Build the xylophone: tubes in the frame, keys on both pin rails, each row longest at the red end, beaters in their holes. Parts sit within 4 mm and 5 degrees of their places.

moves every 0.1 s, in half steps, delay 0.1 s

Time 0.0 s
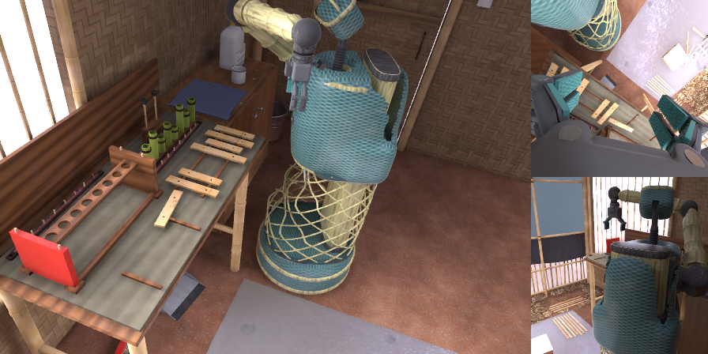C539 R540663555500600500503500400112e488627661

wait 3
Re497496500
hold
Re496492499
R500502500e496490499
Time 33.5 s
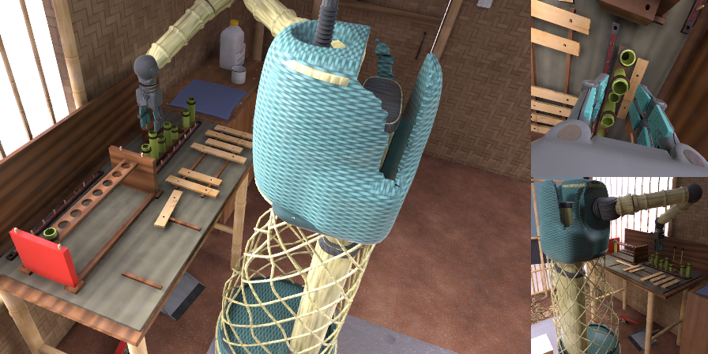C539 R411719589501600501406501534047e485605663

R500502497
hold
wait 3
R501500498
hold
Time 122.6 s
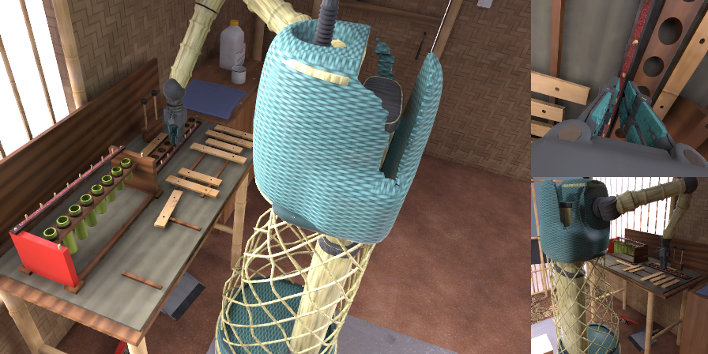C539 R431751612501600501405501531013e477592653

R501530498
R500528500
R501520498
R507512498
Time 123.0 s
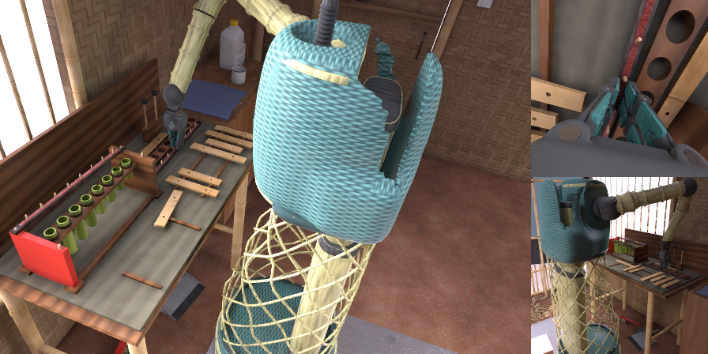C539 R431756612501600501405501531012e474596653

R511508496
R512504497
R514504495
R514504495
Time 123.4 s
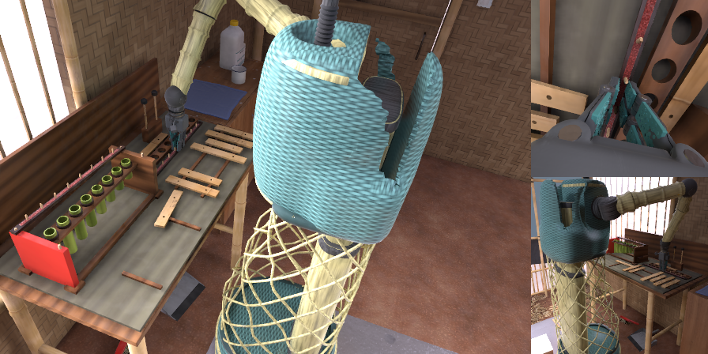C539 R432757611501600501405500531013e474596653

R514504495
R511504496
R508500496
R504494498
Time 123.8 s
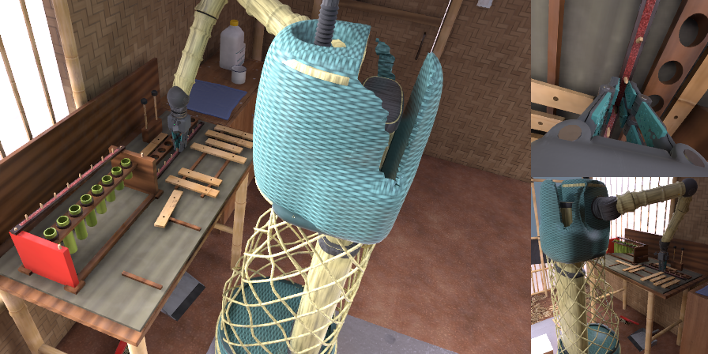C539 R435757610501600501405500531013e474596653

R500484500501502498518
R497478500
R496478499500500500500
R496480499
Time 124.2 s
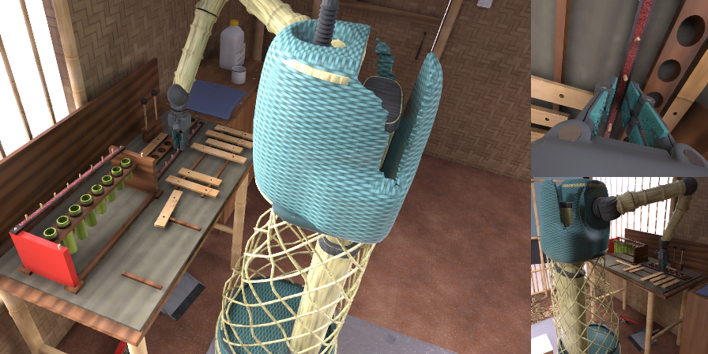C539 R435754611501600501405501532029e476593653

R498488499
hold
hold
hold
hold
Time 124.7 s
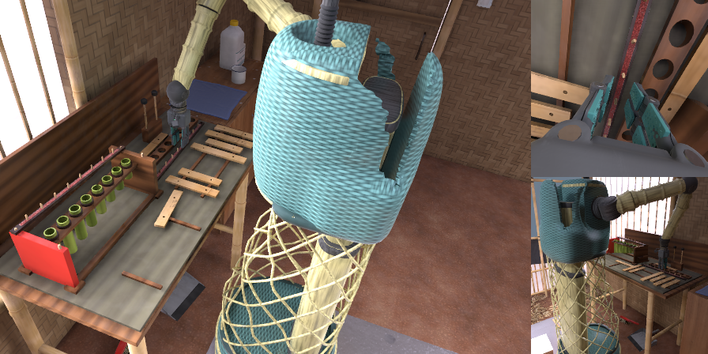C539 R434751611501600501405501532031e477591653

R501506498500498500500
R501514498500496500500
R501522498500496500500
R501526498
R501530498
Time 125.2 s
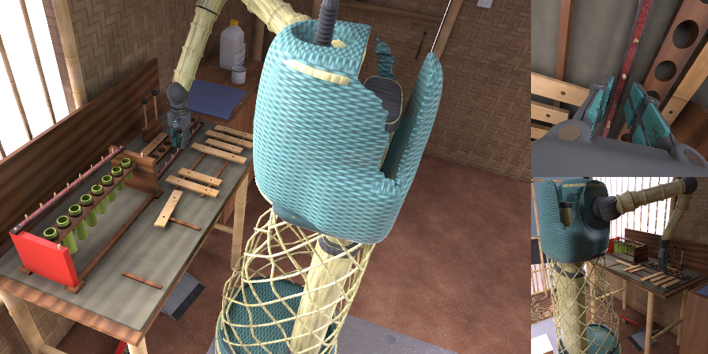C539 R435754610501600501405501530031e476593653

R500530500
R500520500
R500506500500500500484
hold
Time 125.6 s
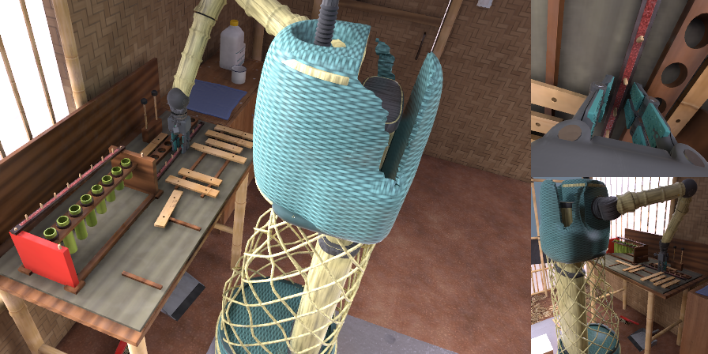C539 R435759610501600501405501530031e473597653

hold
hold
R498500499500500500492
R498488499
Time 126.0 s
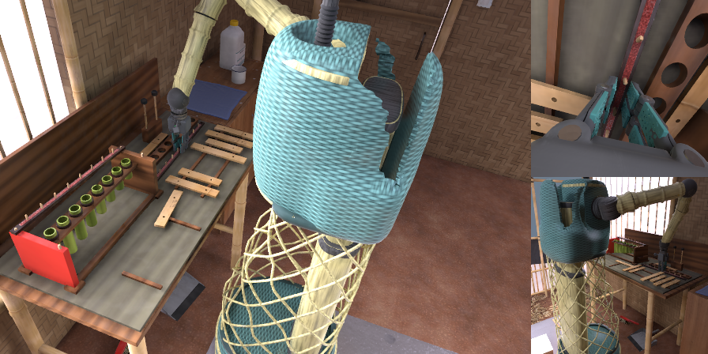C539 R435759610501600501405501530020e473597653

R500472500
R501446498
R501422498
R501396498
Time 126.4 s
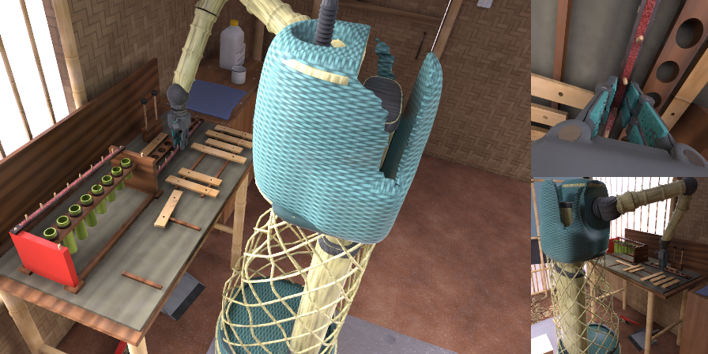C539 R435752611501600501405501530020e476592653

R501382498
R499380494
R497386488
R491398473
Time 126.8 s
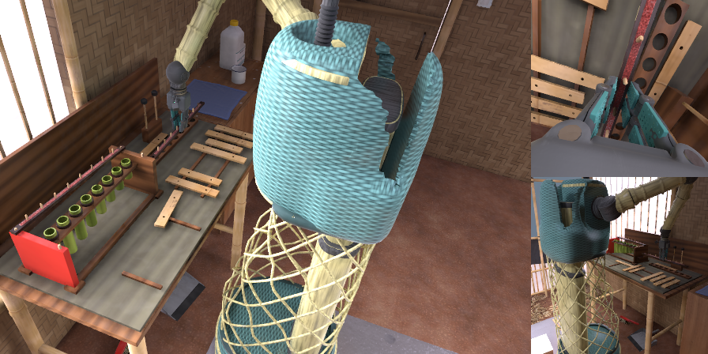C539 R435728610501600501405500530020e489575655

R484410455
R478426430501498498500
R473438411
R468456394
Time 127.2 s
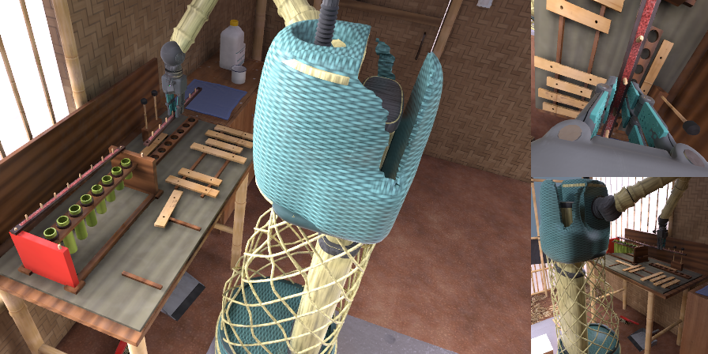C539 R432708601501600501404501529020e494563651

R465468385e440468431
R464482381e430476423
R465492379e429486422
R463502378e427494418
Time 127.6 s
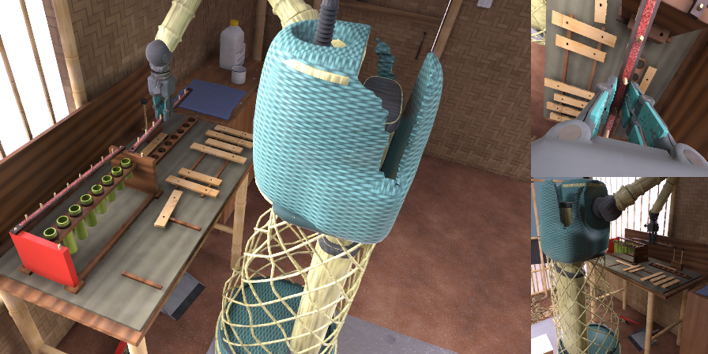C539 R424700577502600502404501529020e481557636

R462506377e427500415
R463508378e432504414
R463506378499498502500e436506413
R463508378e440510411
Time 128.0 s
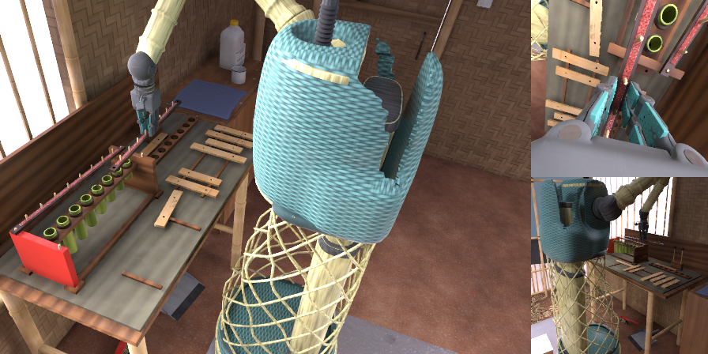C539 R415701548502600502404501529020e461557612

R462508377e445512411
R462508377e449518412
R462508379e453518413
R464508381e458522414
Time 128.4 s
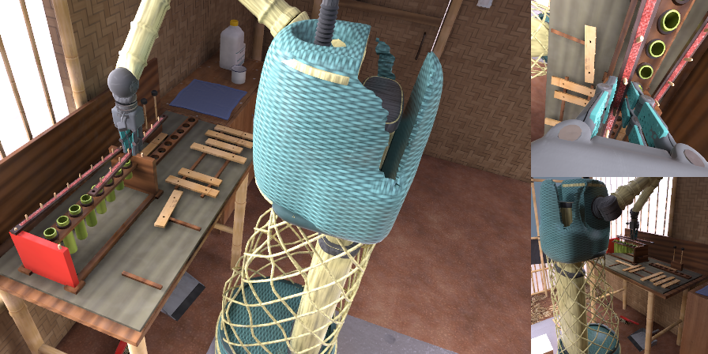C539 R408702524501600502404501528020e451560596

R462508379e462524412
R465510389e467526419
R469512403e472524428
R478524427e477526444
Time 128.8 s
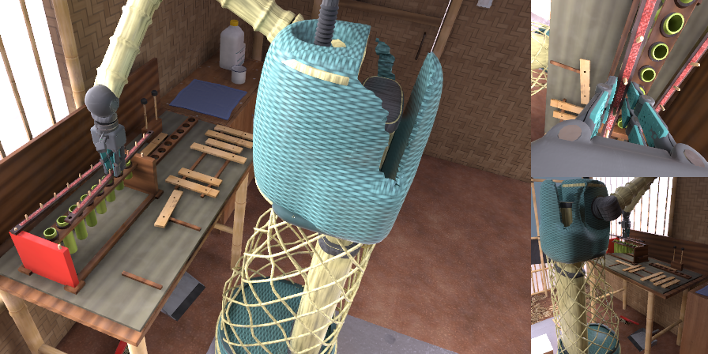C539 R400703499501600502404501528020e442566577

R484532455e483524459
R492532478
R496524495
R499512502
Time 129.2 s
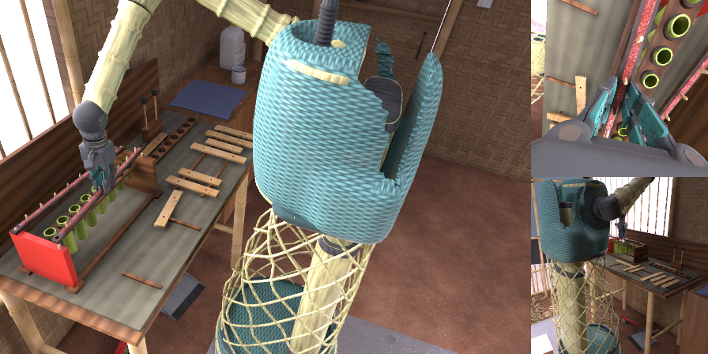C539 R397709487501600502404501528020e438573567

hold
hold
R500508500
R500514500
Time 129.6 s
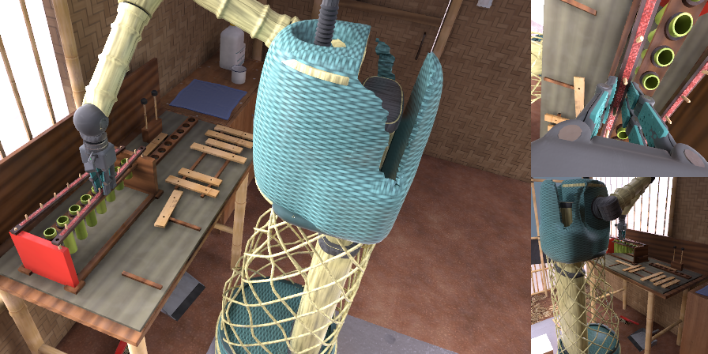C539 R397710487501600501404500528020e437573567

R500516500
R500516500
R500518500
R500518500
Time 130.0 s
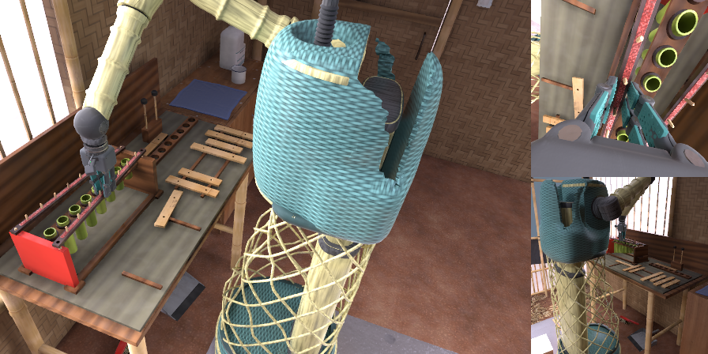C539 R397713487501600501404500528020e436575566

R500518500
R500518500
hold
R502504501
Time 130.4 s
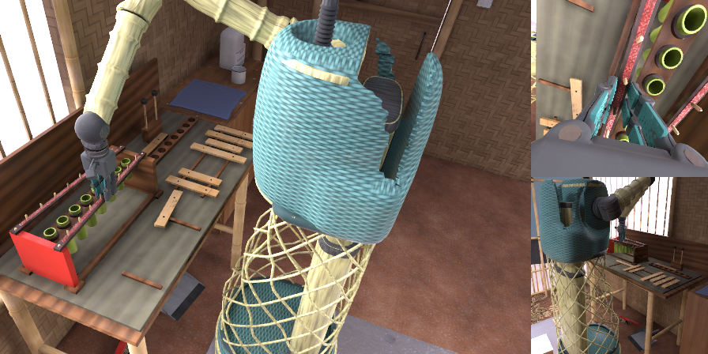C539 R397717487501600501404500528020e435578565

hold
hold
R500504500498500499510
R500504500498500499509
R500504500500500500500
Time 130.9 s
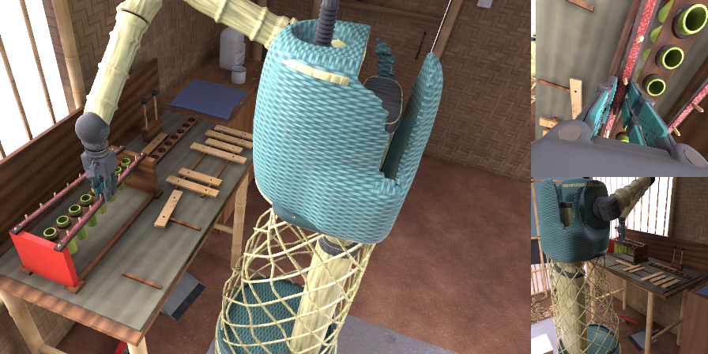C539 R397717488501600501404501528023e435578566

hold
R501500498
R500488500
R502470501
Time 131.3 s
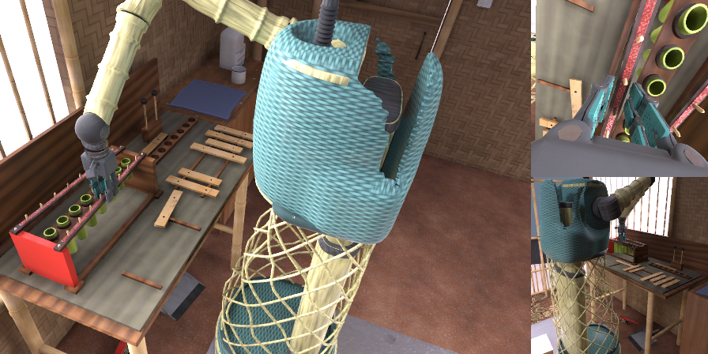C539 R397717487501600501404501528029e435578566

R502446501e519460515
R503430502e524450518
R515434509500498500500e528448526
R530452523500498500521
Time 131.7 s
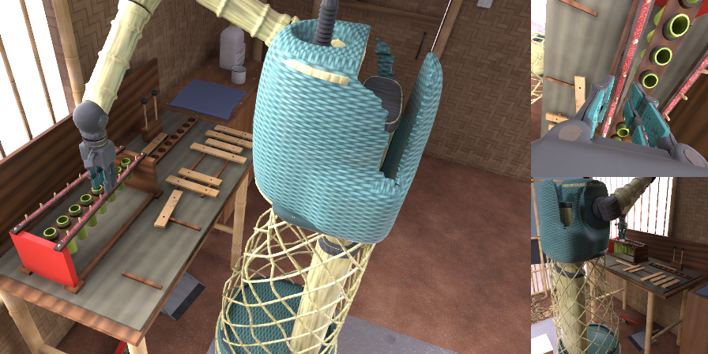C539 R397704488501600501404500528029e440569570

R554484542497496500500
R574514558496494499500
R590538567496492499500e526474545
R593552570497492500500
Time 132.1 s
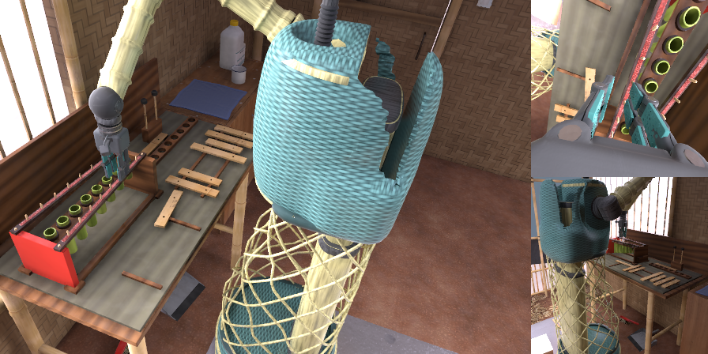C539 R408702496500600499403501525029e444563577

R591566565497492500500
R583576562496492499500
R572594554496494499500
R561606545497496500500e474526455
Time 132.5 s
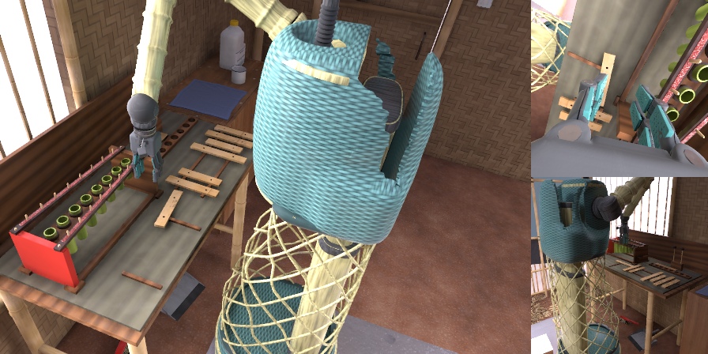C539 R427714510500600496402500519050e446561582

R542606530e466540446
R529604518500498500500e462560461
R515588509
R509570507
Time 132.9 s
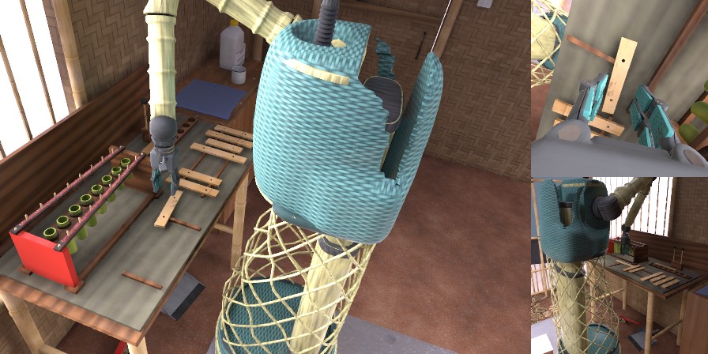C539 R437737518499600494401500517050e439571573

R502546504
R501528498
R501514498
R500506500
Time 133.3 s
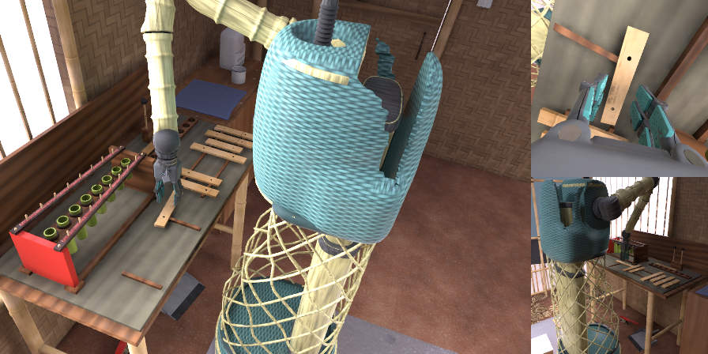C539 R438748519500600494401501517050e434582573

hold
hold
R500510500
R498522499
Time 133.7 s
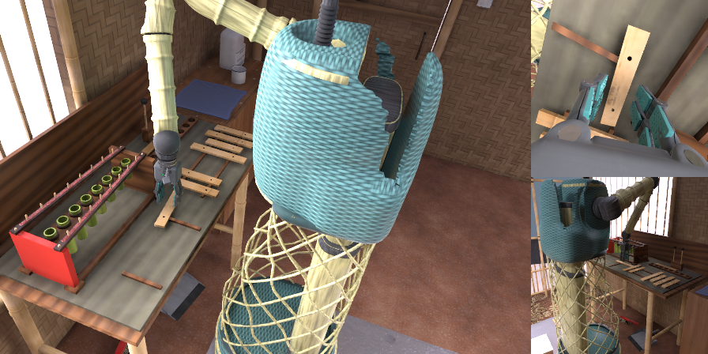C539 R438748519499600494401500517050e434583573

R498530499500500503500
R499534502
R500532500
R500526500
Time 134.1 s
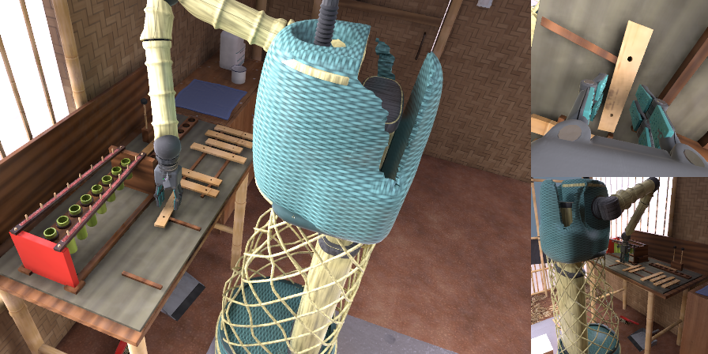C539 R438754519498600495401499517050e432589575

R501514498
R500506500499500502481
hold
R500502500500502500500
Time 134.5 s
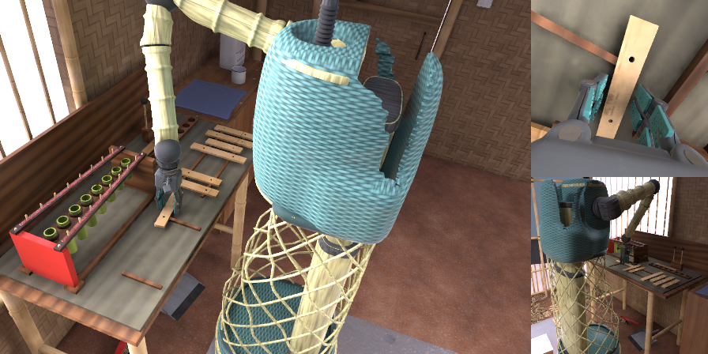C539 R438757519498600494401499517048e431593576

hold
R501500498
R500488500500500500492
R500472500
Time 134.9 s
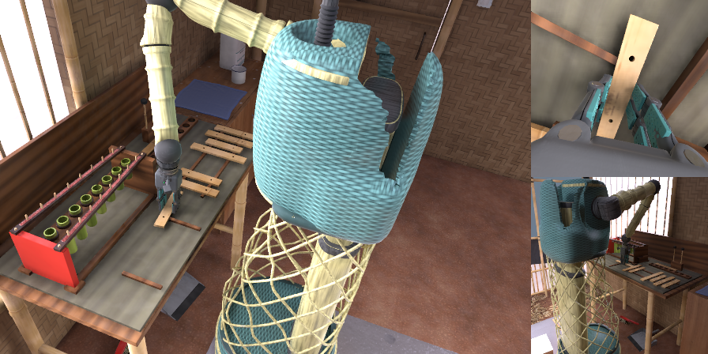C539 R438757519498600494402499517035e431593576

R500446500
R503424500
R501398498
R500384497
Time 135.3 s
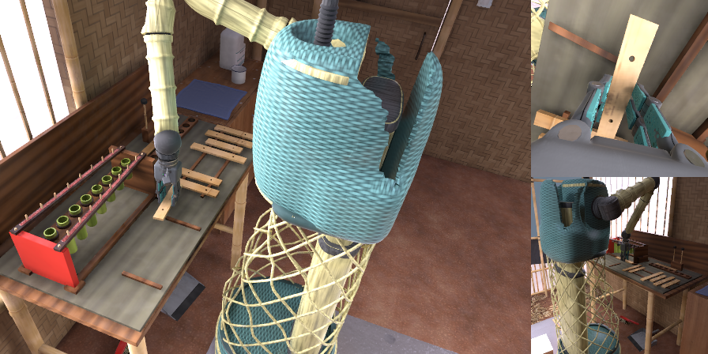C539 R437746519497600494402499518035e435581575

R488380496501508498500e565380505
R475384490501518498500
R458400485501532496500
R443416479501544496500
